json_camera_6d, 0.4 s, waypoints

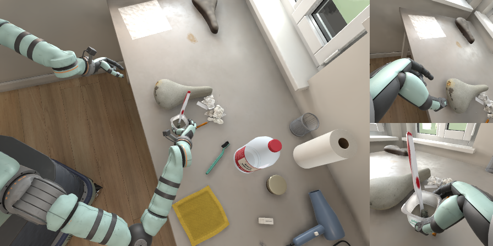R -17 10 969, -45 -27 85, 84 -45 30, 53, tips 12 7 104, 17 73 105, 3 73 105. L -235 -190 882, 81 33 48, 20 61 -77, 30, tips 13 -10 104, 13 -68 105, 5 -37 62. Camera 975, 15 -34 -93
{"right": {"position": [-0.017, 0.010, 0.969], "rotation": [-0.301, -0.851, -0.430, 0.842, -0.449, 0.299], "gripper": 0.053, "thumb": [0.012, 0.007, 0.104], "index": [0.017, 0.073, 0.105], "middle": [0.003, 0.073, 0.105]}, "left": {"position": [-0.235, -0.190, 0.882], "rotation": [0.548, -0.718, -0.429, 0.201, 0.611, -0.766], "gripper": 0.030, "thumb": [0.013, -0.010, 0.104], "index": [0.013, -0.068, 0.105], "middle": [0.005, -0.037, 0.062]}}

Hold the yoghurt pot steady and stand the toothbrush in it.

{"right": {"position": [0.037, 0.017, 0.973], "rotation": [-0.273, -0.867, -0.417, 0.865, -0.411, 0.288], "gripper": 0.038, "thumb": [0.013, 0.012, 0.104], "index": [0.017, 0.070, 0.105], "middle": [0.003, 0.072, 0.105]}, "left": {"position": [-0.235, -0.190, 0.882], "rotation": [0.549, -0.713, -0.436, 0.192, 0.615, -0.765], "gripper": 0.030, "thumb": [0.013, -0.009, 0.104], "index": [0.013, -0.068, 0.105], "middle": [0.005, -0.037, 0.062]}}
